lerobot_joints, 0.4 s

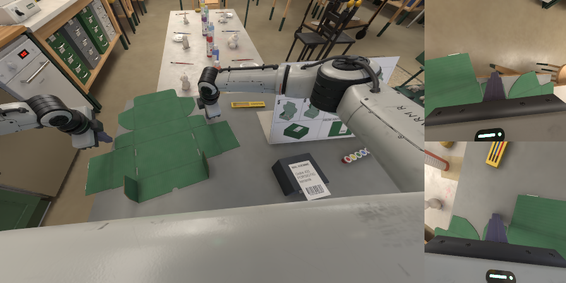R joints 84 10 -104 69 70 -64 -37, 608 -30 16, 35 1 -94, -91 -25 -34, 0. L joints 99 65 -122 104 66 -57 -28, 503 395 24, 32 14 -94, 92 20 34, 0. Torso joints 357. Base. Head -5 57. Camera 140 -7 513, 54 -5 -84, -9 -100 0
{"right_j1.pos": 83.6, "right_j2.pos": 9.5, "right_j3.pos": -104.0, "right_j4.pos": 68.7, "right_j5.pos": 70.2, "right_j6.pos": -63.8, "right_j7.pos": -37.3, "right_grip.pos": 0, "left_j1.pos": 98.5, "left_j2.pos": 65.0, "left_j3.pos": -122.4, "left_j4.pos": 104.3, "left_j5.pos": 65.9, "left_j6.pos": -57.3, "left_j7.pos": -28.0, "left_grip.pos": 0, "t1.pos": 357.2, "forward.pos": 0.0, "left.pos": 0.0, "turn_left.pos": 0.0, "pan.pos": -5.1, "tilt.pos": 57.0}

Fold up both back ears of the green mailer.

{"right_j1.pos": 83.6, "right_j2.pos": 8.3, "right_j3.pos": -103.7, "right_j4.pos": 68.6, "right_j5.pos": 69.9, "right_j6.pos": -64.3, "right_j7.pos": -36.5, "right_grip.pos": 0, "left_j1.pos": 97.3, "left_j2.pos": 63.3, "left_j3.pos": -122.1, "left_j4.pos": 105.3, "left_j5.pos": 63.9, "left_j6.pos": -58.4, "left_j7.pos": -22.6, "left_grip.pos": 0, "t1.pos": 357.2, "forward.pos": 0.0, "left.pos": -0.1, "turn_left.pos": 0.0, "pan.pos": -5.1, "tilt.pos": 57.0}
